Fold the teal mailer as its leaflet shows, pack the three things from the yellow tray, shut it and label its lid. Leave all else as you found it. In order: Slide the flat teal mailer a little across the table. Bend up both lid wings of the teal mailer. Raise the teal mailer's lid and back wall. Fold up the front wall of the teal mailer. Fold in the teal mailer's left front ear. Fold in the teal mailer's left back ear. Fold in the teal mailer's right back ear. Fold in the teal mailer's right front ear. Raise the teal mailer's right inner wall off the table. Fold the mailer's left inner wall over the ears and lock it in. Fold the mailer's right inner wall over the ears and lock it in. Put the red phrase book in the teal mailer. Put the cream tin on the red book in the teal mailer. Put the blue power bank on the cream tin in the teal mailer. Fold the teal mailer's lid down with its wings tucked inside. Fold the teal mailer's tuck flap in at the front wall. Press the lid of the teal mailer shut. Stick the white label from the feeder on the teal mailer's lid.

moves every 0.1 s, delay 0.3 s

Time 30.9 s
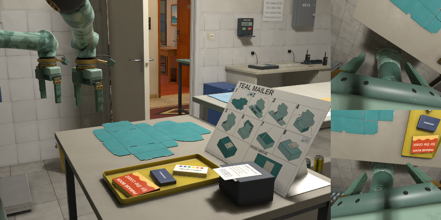C514 R437564523501600500570500429110e442479458 L390568572501600500570499429110e329498535

hold
L501498501
L508493504500500499500
L518484509500501496500e506496515
L528474515500502495500e508493526
L535463521501503494500e512488534
L540453524500503493500e516483540
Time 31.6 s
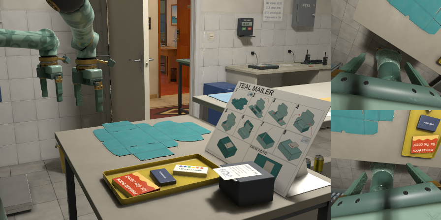C514 R437564523501600500570500429110e442479458 L393565573503600500570498428110e330497537

L540445526500504494500e517476546
L536439527500504495500e517470550
L529435528501504497500e516463551
L520434529501503499500e513457550
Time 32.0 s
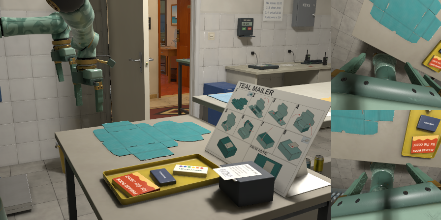C514 R437564523501600500570500429110e442479458 L410546583512599500566492425110e336490554

L512433530501501501500e510452548
L503435529501500503500e507449544
L495438528500498504500e503448539
L490442527500497505500e499450532
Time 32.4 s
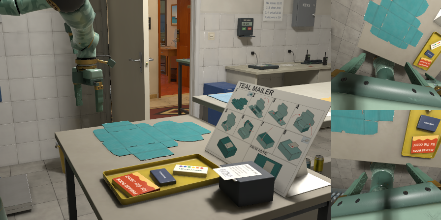C514 R437564523501600500570500429110e442479458 L419517596514599502562493422110e342472575

L487448525500496505500e497453526
L485456521500495504500e495460521
L486465516500495503500e494469515
L489475511500497502500e495477510
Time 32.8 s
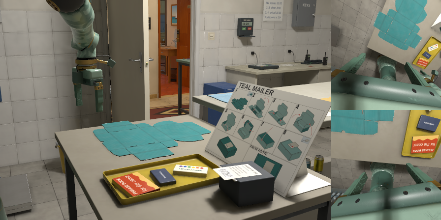C514 R437564523501600500570500429110e442479458 L416493607507600503565498424110e342451589

L493485506500498501500
L497494502
hold
hold
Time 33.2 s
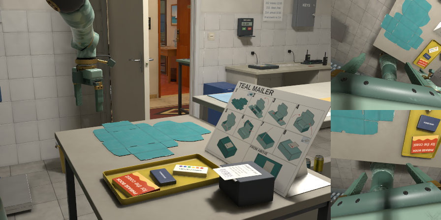C514 R437564523501600500570500429110e442479458 L411481612504600504569500428110e339441594

hold
R501498500 L500499499
R509490504500501499500
R525475511499502498500
R541455519498503498500
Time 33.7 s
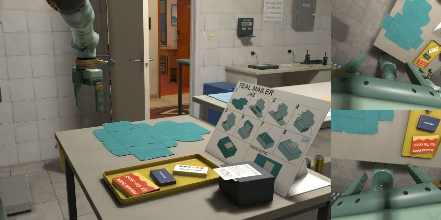C514 R437564523501600500570500429110e442478458 L411481613504600504570500428110e339441594

R552436525498503498500
R557418528499503498500e525456520
R555404526
R547398522501500500500
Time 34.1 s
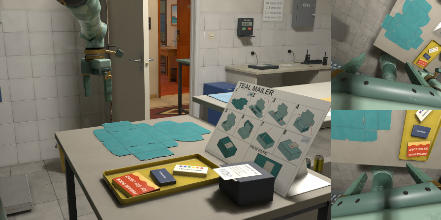C514 R450550529503600498567497426110e448470463 L411481612504600504570500428110e339440594

R538399517503498500500
R528409511503497500500
R518425506503497500500
R510450503502497500500
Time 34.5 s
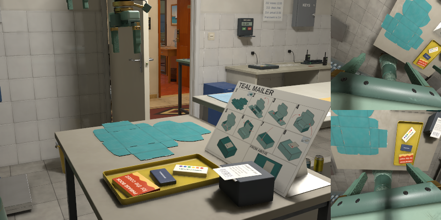C514 R472509540504600500566497425110e458448469 L411481612504600504570500428110e339440594

R505476501
R501493500
hold
hold
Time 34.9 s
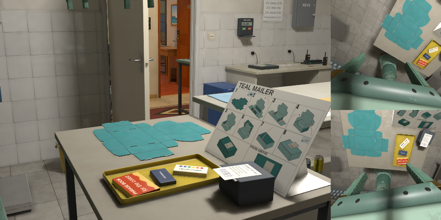C514 R479481542504600504570500428110e460436471 L411481612504600504570500428110e339440594

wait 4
R499500499
hold
hold
hold
B501501499
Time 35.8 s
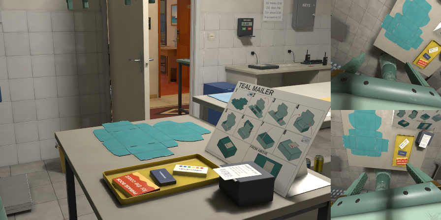C514 R479481542504600503570500428110e460436471 L411481612504600504570500428110e339440594

B502503497
B505506495
B508509492
B511513489
B514516486
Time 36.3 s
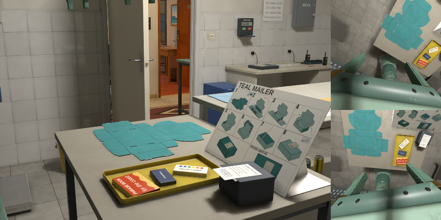C514 R479481542504600503569500428110e460436471 L412481613504600504569500428110e340440596

B516518484
B518520482
B520523480
B521524478
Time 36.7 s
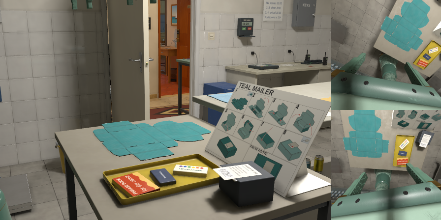C514 R481481545504600503567500425110e459436475 L416481618504600504567500425110e344440605

B523526477
B524527476
B524527476
B524527476
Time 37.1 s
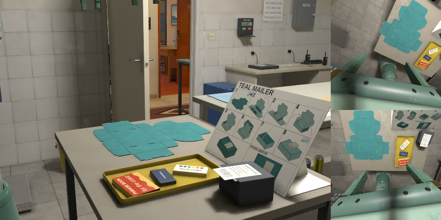C514 R484481550504600503562500421110e458436481 L424481627505600503562500421110e352440618

B524528476
B524527475
B523526476
B522525478
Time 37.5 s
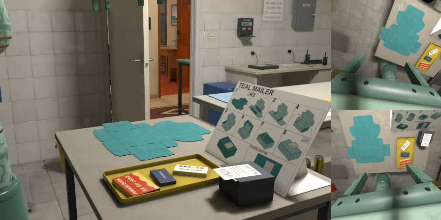C514 R489481555504600503556500417110e457436489 L434481636505600503556500417110e361440633

B521523480
B519521481
B516519483
B514517486
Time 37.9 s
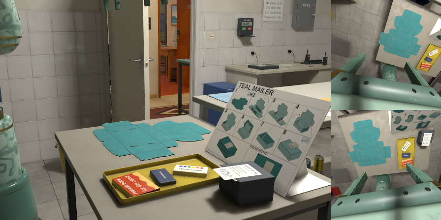C514 R493481560505600502550500413110e457436496 L444481645505600503550500413110e371440646

B512514488
B509510491
B506507494
B504504496
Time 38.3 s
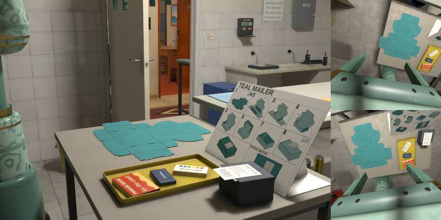C514 R496481563505600502546500411110e457436500 L451481650505600502546500411110e378440654

hold
hold
hold
R499499500
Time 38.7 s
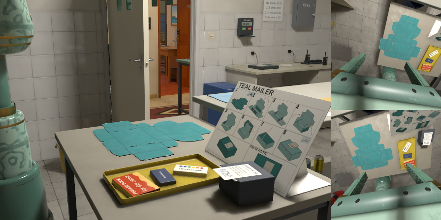C514 R497481564505600502544500410110e458436501 L454481652505600502544500410110e380440656

hold
hold
hold
hold
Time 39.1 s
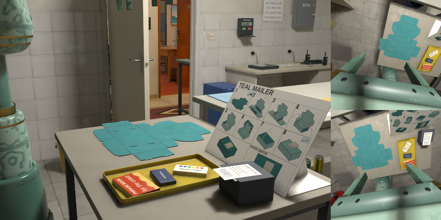C514 R497481564505600502544500410110e458436501 L454481651505600502544500410110e380440656

hold
R499502500 L499502500
R499506500e500505500 L499506500e500504501
R500510500e501508499 L500509500e500507502
R500512499e501511499 L500512500e500510502
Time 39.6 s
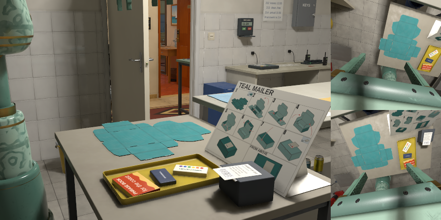C514 R497481564505600502544500410110e457436501 L454481651505600502544500410110e380441656

R500514499e500515499 L500515500e500513501
R499518500e500517500 L500517499e500516501
R499522500e500520500 L499521499e500519501
R500524500e500521499 L499524500e499520501
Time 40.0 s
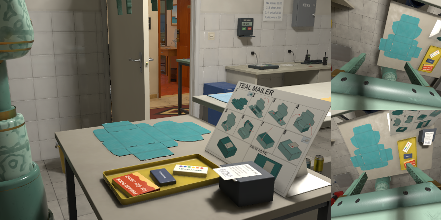C514 R497487564505600502544500410110e458441501 L454487652505600502544500410110e380445657

R500522500e500520499 L499523500e499519501
R499519499e501518499 L499519500e500518501
R499518499e501518499 L500517499e500517501
R499518500e501518500 L500518499e500518501
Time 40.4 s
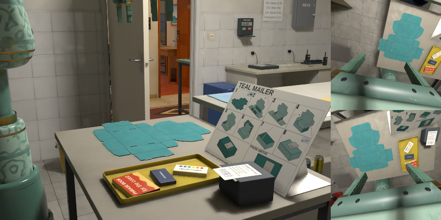C514 R497497564505600502544500410110e458449501 L454497651505600502544500410110e380453657

R499519500e501519500 L499519500e500519501
R500518500e501518500 L499518500e500518502
R500519500e501519500 L499519500e500518502
R499519500e501519500 L500519500e500518501
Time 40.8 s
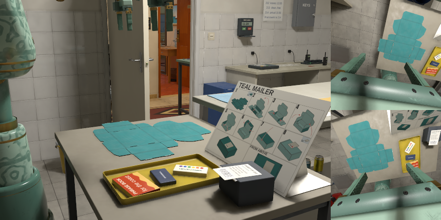C514 R497505564505600502544500410110e458457501 L454505651505600502544500410110e380461658

R499517499e501517499 L500517500e501517501
R500517499e501517499 L500517500e500517502
R500518500e502518500 L499518500e500518502
R499518500e502519500 L499518500e500519502
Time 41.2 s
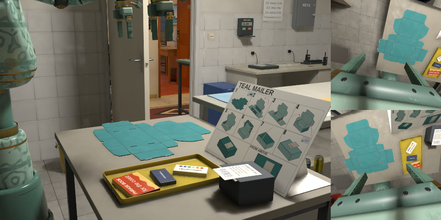C514 R497513564505600502544500410110e459465500 L454513651505600502544500410110e380469658

R499518500e502519499 L500518500e501518502
R500521500e502520499 L500521499e501520502
R500521499e502521500 L499521499e501521502
R500518499e502519499 L499518500e500518502
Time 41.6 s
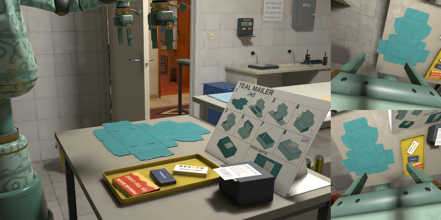C514 R497521564505600502544500410110e459473500 L454521652505600502544500410110e380477659

R499518500e502517499 L499518500e501517502
R499517500e502517500 L499518499e501517502
R499516500e502517500 L500517500e501517502
R500516500e503516499 L500515500e501516503
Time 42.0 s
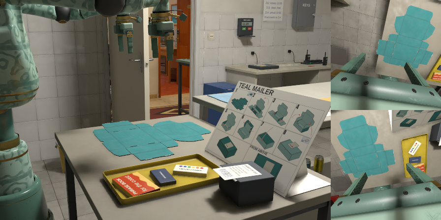C514 R497530564505600502544500410110e460482500 L454530651505600502544500410110e380485660

R500520499e503519499 L499519500e501518503
R499519499e503519499 L499518500e501518503
R499517500e503518499 L500518500e501517503
R499518500e503518500 L500518500e501518503
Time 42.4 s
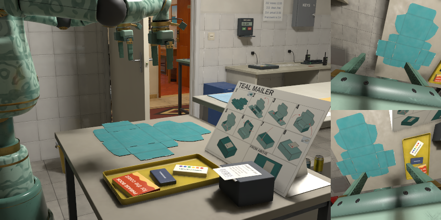C514 R497538564505600502544500410110e461489499 L454538651505600502544500410110e380493661

R500517500e503517500 L499518500e501518503
R500517500e503517499 L499517499e501517503
R499517500e503517499 L499516499e502516503
R499517499e503517499 L500517500e502516503
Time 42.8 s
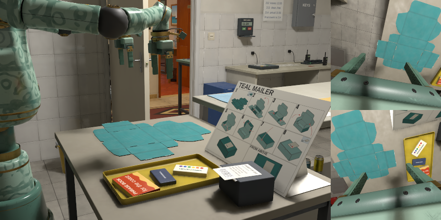C514 R497546564505600502544500410110e462497499 L454546652505600502544500410110e380500663

R500515499e504515499 L500516500e502515504
R500518500e504517499 L500517500e501517504
R499519500e504518500 L499518500e501518504
R499517500e504517499 L499518500e501517504
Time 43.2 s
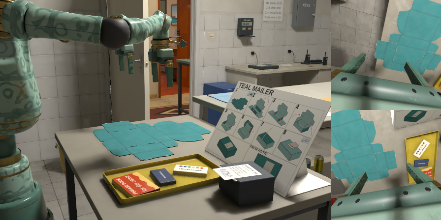C514 R497553564505600502544500410110e463504498 L455553651505600503544500410110e381507664

R500515500e504516499 L499516499e502516504
R500517499e504517499 L499517500e502517504
R500517499e504517499 L500516500e502516504
R499516500e505516499 L500516500e502516505
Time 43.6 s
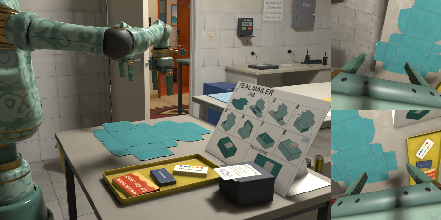C514 R497561564505600502544500410110e465512497 L454561651505600502544500410110e381515666

R499518500e505518499 L499518500e502517505
R499519500e505518499 L499519500e502517505
R499518499e505517499 L500518499e502516505
R499517499e505516498 L499517499e502516505
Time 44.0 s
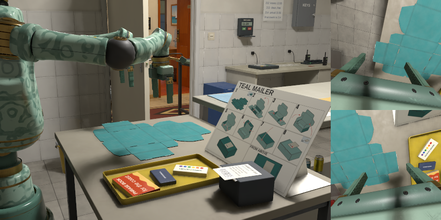C514 R497569564505600502544500410110e467519496 L454569651505600503544500410110e381522668

R500516500e505516499 L499516500e502516506
R499515500e506515499 L499515500e502515506
R499513499e506514498 L500513500e503513506
R500509499e505510499 L500509500e502509505
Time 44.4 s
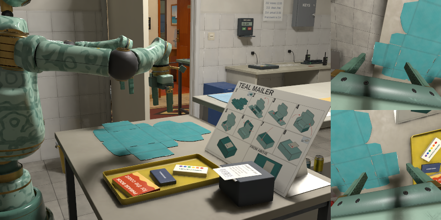C514 R497576564505600502544500410110e469526495 L454576651505600503544500410110e382529670

R500506499e503506500 L499506499e501505504
R499502500e502501500 Le500500502
hold
hold
